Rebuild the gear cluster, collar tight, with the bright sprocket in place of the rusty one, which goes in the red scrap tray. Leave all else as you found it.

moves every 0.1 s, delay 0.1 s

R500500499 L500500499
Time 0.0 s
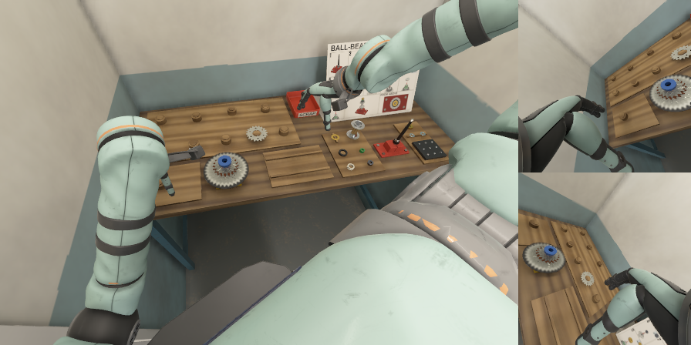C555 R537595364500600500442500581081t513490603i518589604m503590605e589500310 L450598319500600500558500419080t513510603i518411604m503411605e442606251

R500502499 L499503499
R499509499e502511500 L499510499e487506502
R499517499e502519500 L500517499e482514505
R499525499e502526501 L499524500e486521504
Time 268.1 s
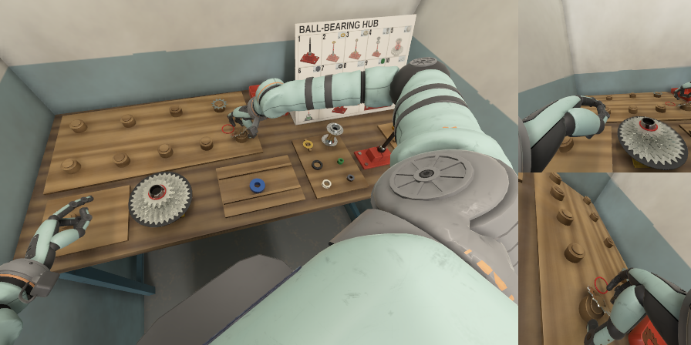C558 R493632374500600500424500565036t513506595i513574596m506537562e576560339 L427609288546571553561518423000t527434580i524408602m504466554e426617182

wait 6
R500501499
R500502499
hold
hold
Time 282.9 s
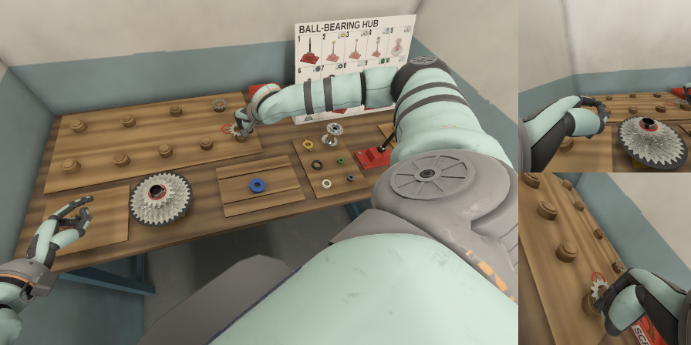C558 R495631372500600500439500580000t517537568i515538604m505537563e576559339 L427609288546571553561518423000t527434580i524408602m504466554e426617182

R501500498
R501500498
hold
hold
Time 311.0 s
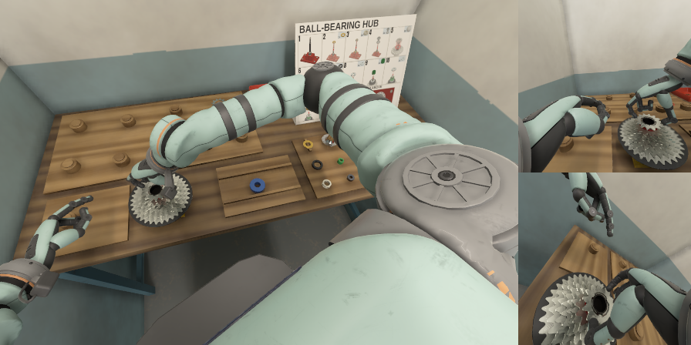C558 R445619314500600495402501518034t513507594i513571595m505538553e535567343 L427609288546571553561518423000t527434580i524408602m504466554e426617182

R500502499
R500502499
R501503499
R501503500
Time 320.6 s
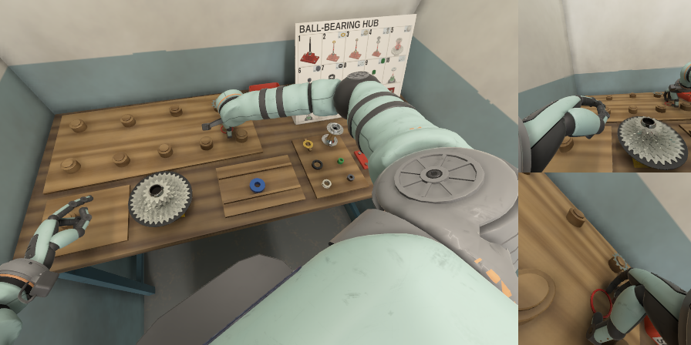C558 R481641384500600500477500597023t513515590i513564591m505537557e553570342 L427608288546571553561518423000t527434580i524408602m504466554e426617182

R500497499
R500496500
R500495500t500504499i501494499m500501498
R500494499
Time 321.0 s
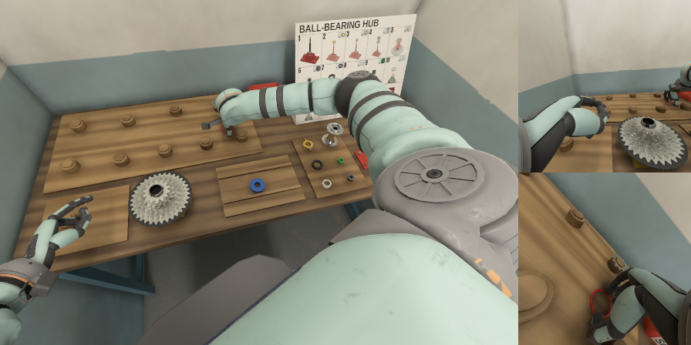C558 R481640384500600500477500597023t513515590i513564591m505537557e553570342 L427608288546571553561518423000t527434580i524408602m504466554e426617182

R501493499t500506499i501493498m500500498
R501494499i501493498m500500498
hold
R500499500
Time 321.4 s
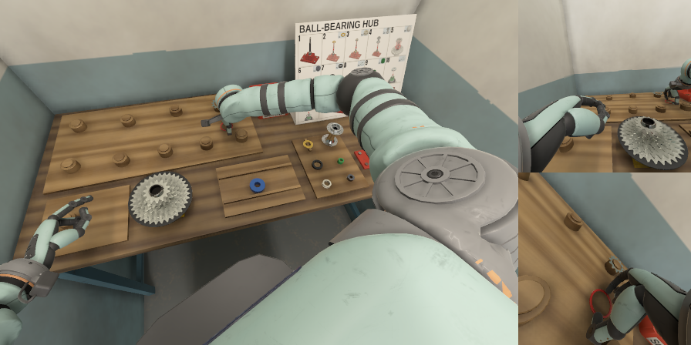C558 R481637384500600500477500597023t513515591i514563591m505537555e554568342 L427608288546571553561518423000t527434580i524408602m504466554e426617182

hold
hold
hold
R501490499500499501500
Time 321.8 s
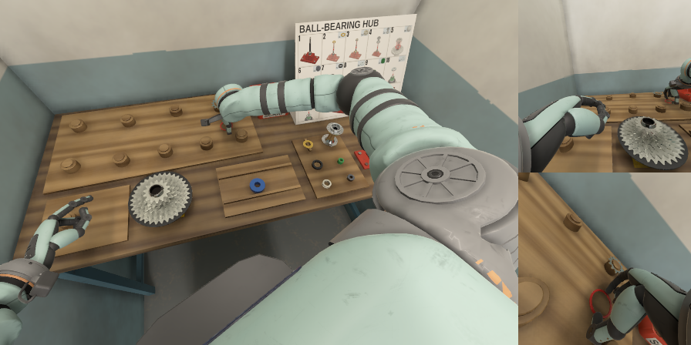C558 R481637384500600500477500597023t513515591i514563591m505537554e554568343 L427608288546571553561518423000t527434580i524408602m504466554e426617182

R500479498500498503500
R495473489500495504500e510483503
R490472479500492504500
R484478467499490502500
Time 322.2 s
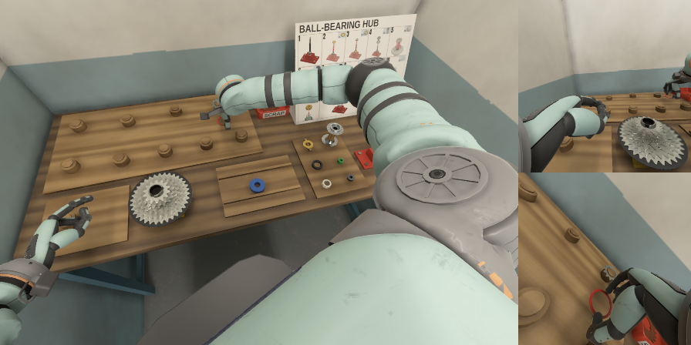C558 R479628381495600500472498596023t513515591i514563591m505537554e557564343 L427608288546571553561518423000t527434580i524408602m504466554e426617182

R479486458499489500500
R477490455500489500500
R477491454500489500500
R477490453499488500500
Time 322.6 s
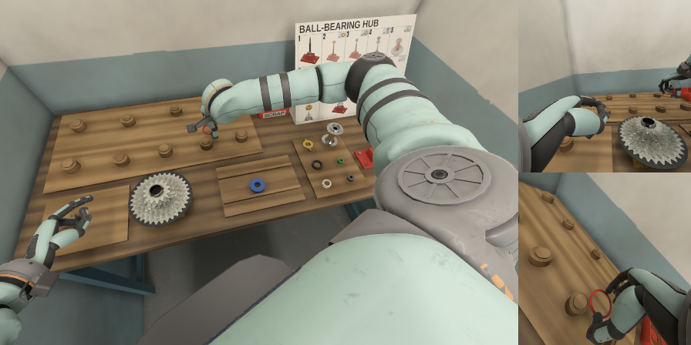C558 R470622363495600499456498590023t513515591i514563591m505537554e556562344 L427609288546571553561518423000t527434580i524408602m504466554e426617182

R478490454499488500500e482500501
R478491454500488500500e480499501
R477491454500488500500e476501500
R477493453499490500500e473504499
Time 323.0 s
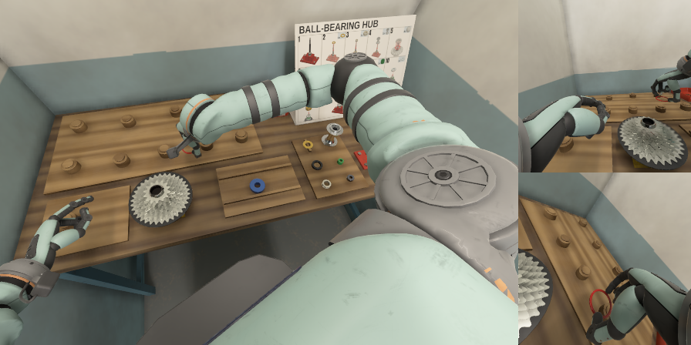C557 R459618343495600498440499580023t513515591i514563591m505537554e548563345 L427609288546571553561518423000t527434580i524408602m504466554e426617182

R477494454499492500500e470504498
R479497457500493500500
R481500460500495500500
R484502466499496501500
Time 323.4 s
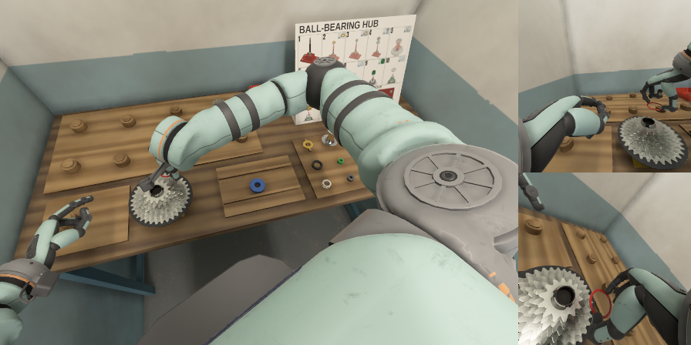C558 R450616323496600498431499573023t513515591i514563591m505537554e535565343 L427609288546571553561518423000t527434580i524408602m504466554e426617182

R488504474
R494508485500499500500
R498510494
R500507499
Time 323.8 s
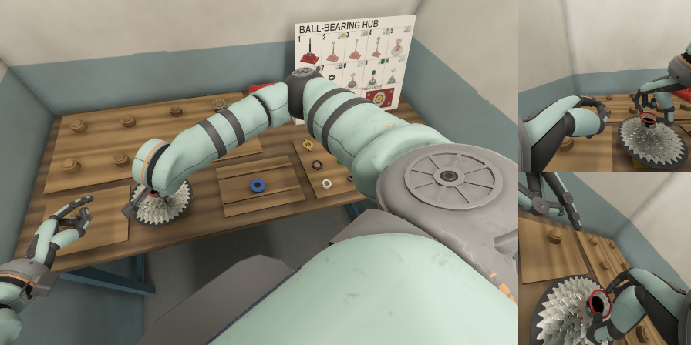C557 R445618314495600497429499571023t513515591i514563591m505537554e526568340 L427609288546571553561518423000t527434580i524408602m504466554e427617182

hold
hold
hold
R501500499
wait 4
R501501500
R501502501
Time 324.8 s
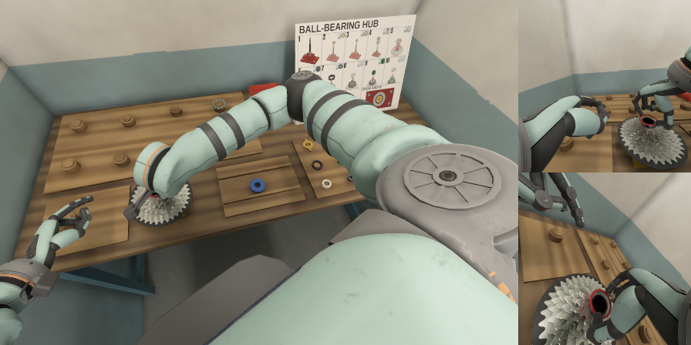C557 R445619314495600497429499571023t513515591i514563591m505537554e526570340 L427609288546571553561518423000t527434580i524408602m504466554e426617182

R501502500
R501502499
R501502499
hold
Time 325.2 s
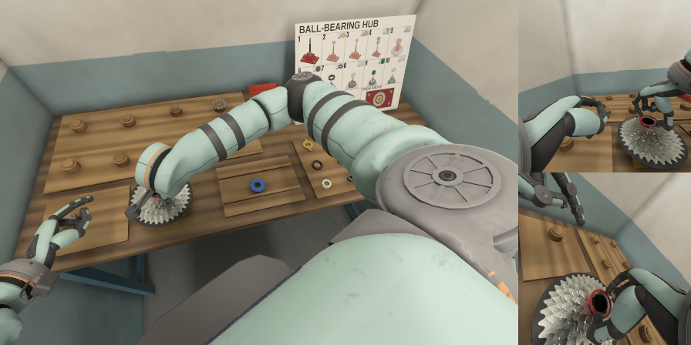C557 R445620314495600497429499571023t513515591i514563591m505537554e526570340 L427609288546571553561518423000t527434580i524408602m504466554e426617182

R501502500
hold
R501501499
R500501499
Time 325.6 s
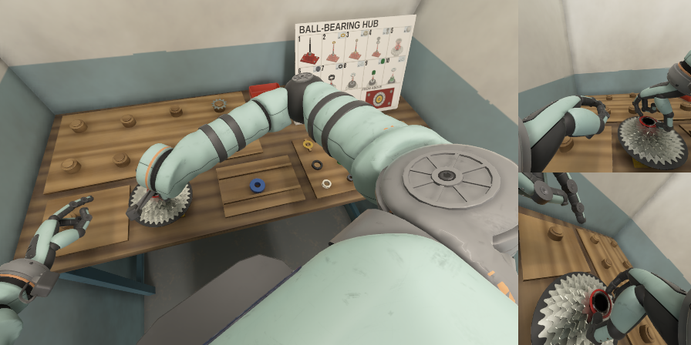C557 R445621314495600497429499571023t513515591i514563591m505537554e527570340 L427609288546571553561518423000t527434580i524408602m504466554e426617182

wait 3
R501500499
hold
R500501499
R500502499
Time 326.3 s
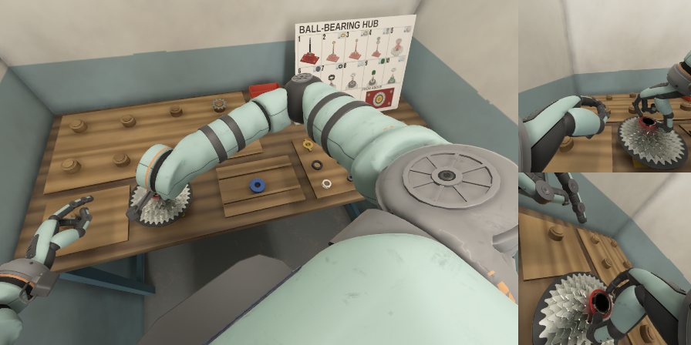C557 R445621314495600497429499571023t513515591i514563591m505537554e527571340 L427609288546571553561518423000t527434580i524408602m504466554e426617182

R501502499
R501502499
hold
hold
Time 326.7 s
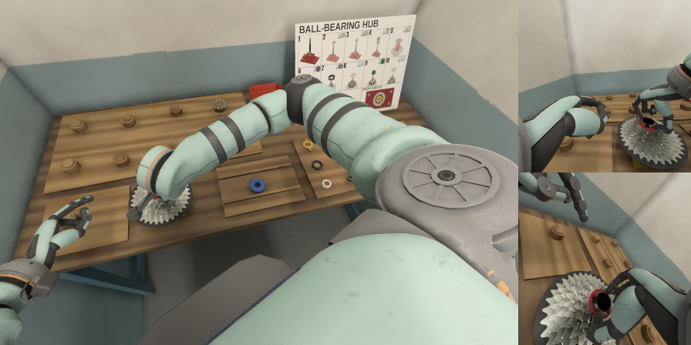C558 R445622314495600497429499571023t513515591i514563591m505537554e526571339 L427609288546571553561518423000t527434580i524408602m504466554e426617182

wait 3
Rt500503499i500496499
Rt500501500i500499500
Rt500499500i500501500
Rt499498500i500502500
Rt500497500i500503500
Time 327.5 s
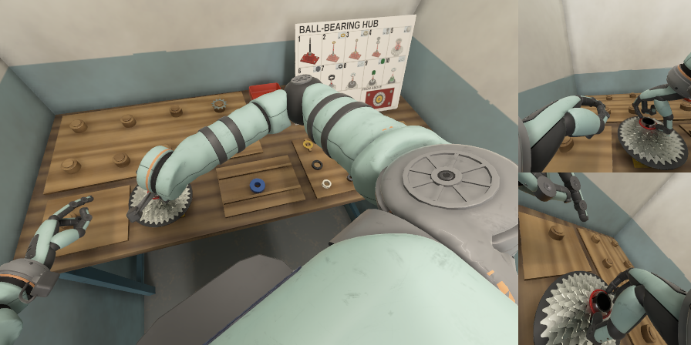C557 R445622314495600497429499571024t513514591i513564591m505537554e526571339 L427609288546571553561518423000t527434580i524408602m504466554e426617182

Rt499494502i499507502m500499503
Rt500494502i499507502m500500505
Rm500500505
Rt501497501m500500505
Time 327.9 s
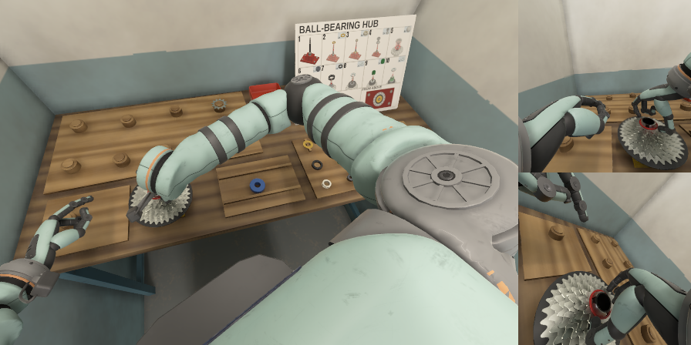C557 R445622314495600497429499571032t512509592i513570593m505537557e526571339 L427609288546571553561518423000t527434580i524408602m504466554e426617182

Rt502498501m500500504
hold
Rm500500502
R501495499t501498500
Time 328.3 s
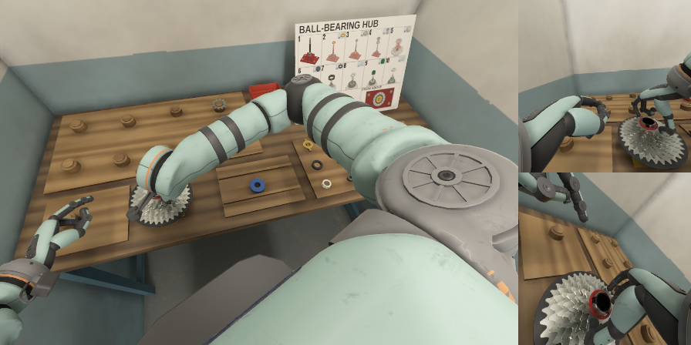C557 R445622314495600497429499571034t514507593i512572593m505537562e526571339 L427609288546571553561518423000t527434580i524408602m504466554e426617182

R501484499
R503480509t499500500
R507485526501500498500
R511492540502500497500
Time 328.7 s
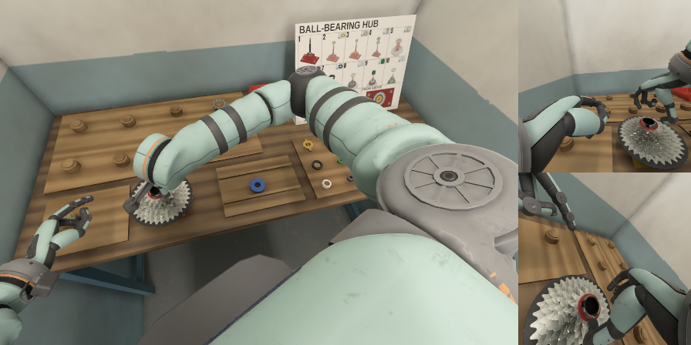C557 R447615319497600497429499571035t514506593i512572593m505537562e529566342 L427609288546571553561518423000t527434580i524408602m504466554e427617182

R513497547502501497500
R515502548502501498500e525489506
R515507548
R514509548
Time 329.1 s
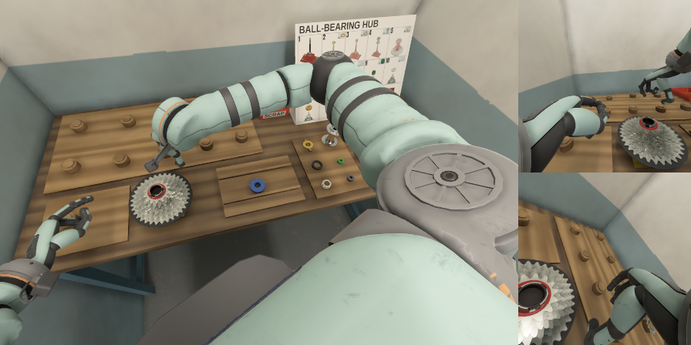C557 R452615338500600500430500571035t513507593i512572593m505537562e538562344 L427609288546571553561518423000t527434580i524408602m504466554e426617182

R514510548
R514512548
R514512548501500500500
R515511547
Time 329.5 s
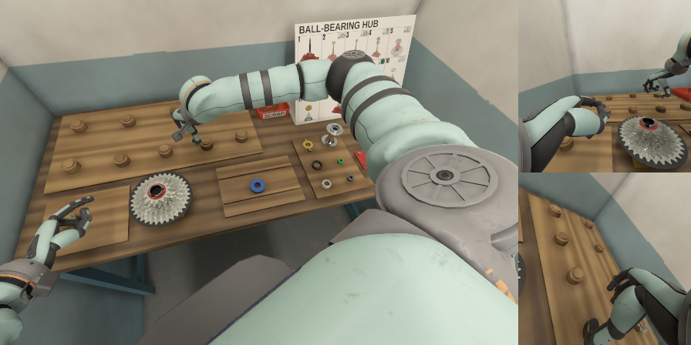C557 R458620360500600499430500571035t513507593i512572593m505537562e547562345 L427609288546571553561518423000t527434580i524408602m504466554e426617182

R515511547
R514511547
R514511548
R514511547
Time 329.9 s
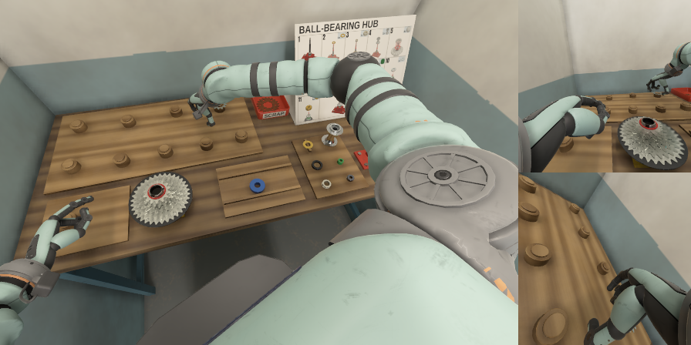C557 R464625381500600500430500571035t513507593i512572593m505537562e549562345 L427609288546571553561518423000t527434580i524408602m504466554e426617182

R514511546
R513511543
R510509536
R508507527
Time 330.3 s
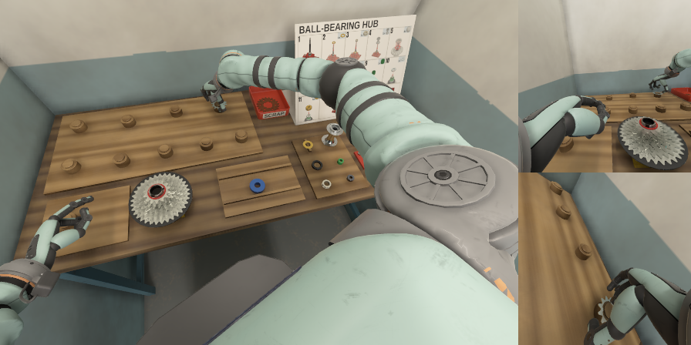C558 R470630401500600500430500571035t513507593i512572593m505537562e544565344 L427609288546571553561518423000t527434580i524408602m504466554e426617182

R505505519
R503503510
R501501503
R500500500
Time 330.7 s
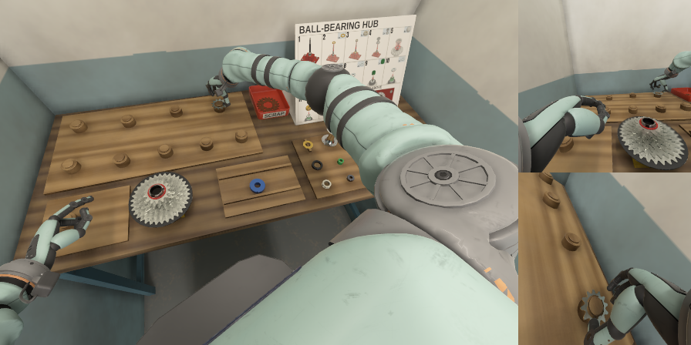C558 R472632409500600500430500571035t513507593i512572593m505537562e538567343 L427609288546571553561518423000t527434580i524408602m504466554e427617182

hold
hold
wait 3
R501502499
R501505499500501500500
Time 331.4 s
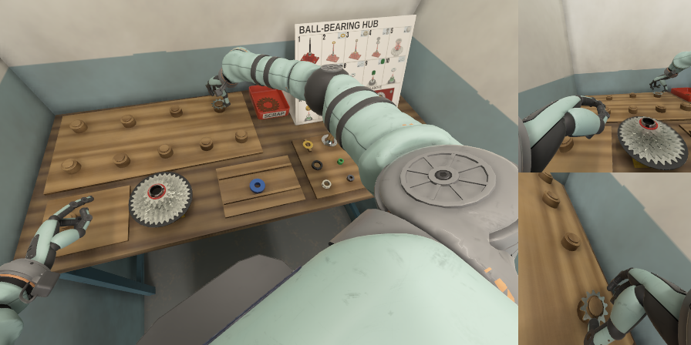C557 R472632409500600500430500571035t513507593i512572593m505537562e538568343 L427609288546571553561518423000t527434580i524408602m504466554e426617182

R501505499
R501505499
R500504499
R500504499
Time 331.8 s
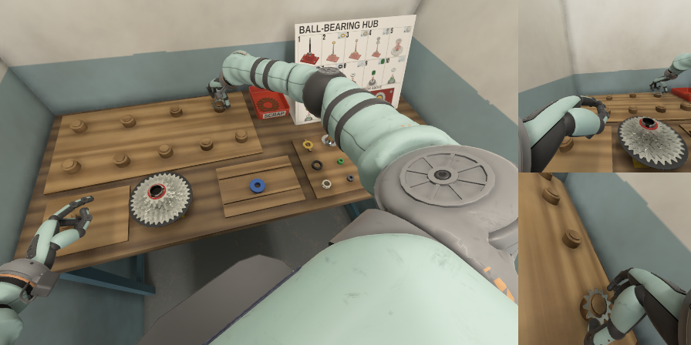C558 R472634409500600500430500572035t513507593i512572593m505537562e537569342 L427609288546571553561518423000t527434580i524408602m504466554e426617182

R500504499
R501503499
R501502499
R501502499
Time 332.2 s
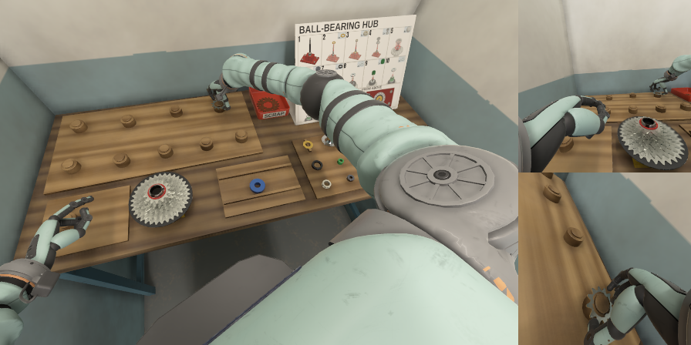C558 R472636409500600500430500572035t513507593i512572593m505537562e536570342 L427609288546571553561518423000t527434580i524408602m504466554e426617182

hold
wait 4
Rt500506498i501495498
hold
Rt500504498i500499499
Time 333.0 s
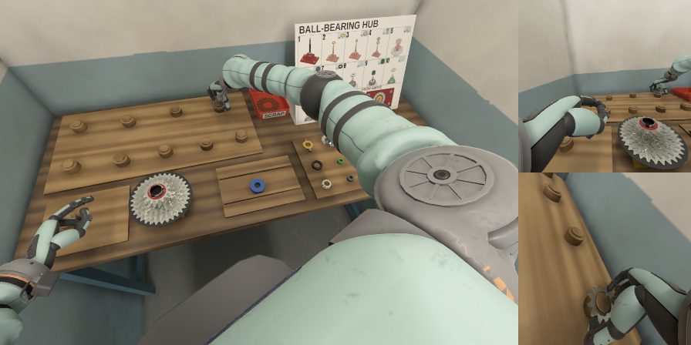C557 R472636409500600500430500572034t513507593i513571593m505537562e536570342 L427609288546571553561518423000t527434580i524408602m504466554e426617182

Rt500502500i500498501
Rt500502501i500496501m500500498
Rm500500497
Rt500505499i501494498
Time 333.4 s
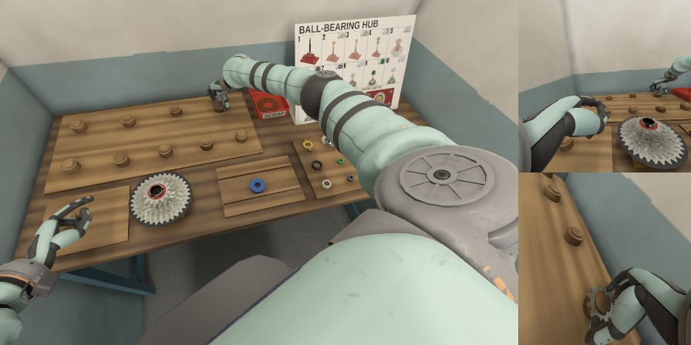C557 R472636409500600500430500572031t513510592i513569593m505537561e536570342 L427609288546571553561518423000t527434580i524408602m504466554e426617182

R501500499m500500497
hold
Rm500500498
Rt500505499i500495499m500500498
hold
Rt500506499i501494499m500500498
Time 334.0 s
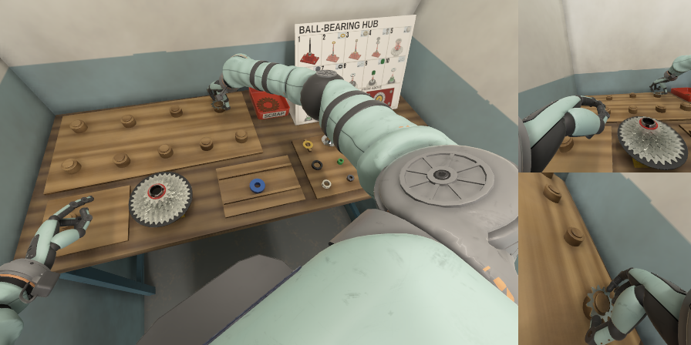C557 R472636409500600500430500572029t513511591i513568592m505537557e536570342 L427609288546571553561518423000t527434580i524408602m504466554e426617182

R500500499
Rt500507499i501492498m500500498
R500499499
R501498499
R501497499m500501498
R500497499
